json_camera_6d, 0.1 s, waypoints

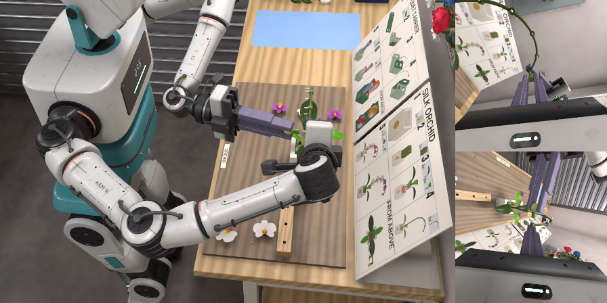R 187 -39 1099, 16 -32 93, 3 -94 -33, 0. L 126 -47 1110, 92 25 -30, -7 -64 -76, 15. Base. Camera 1149, -6 -66 -75
{"right": {"position": [0.187, -0.039, 1.099], "rotation": [-0.987, -0.075, 0.139, 0.026, -0.943, -0.331], "gripper": 0.000}, "left": {"position": [0.126, -0.047, 1.110], "rotation": [0.384, -0.725, 0.571, -0.072, -0.640, -0.765], "gripper": 0.015}, "base": [0.000, 0.000, 0.000]}

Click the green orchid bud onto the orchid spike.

{"right": {"position": [0.186, -0.039, 1.099], "rotation": [-0.986, -0.087, 0.145, 0.036, -0.944, -0.327], "gripper": 0.000}, "left": {"position": [0.133, -0.045, 1.111], "rotation": [0.385, -0.720, 0.577, -0.061, -0.644, -0.762], "gripper": 0.009}, "base": [0.000, 0.000, 0.000]}
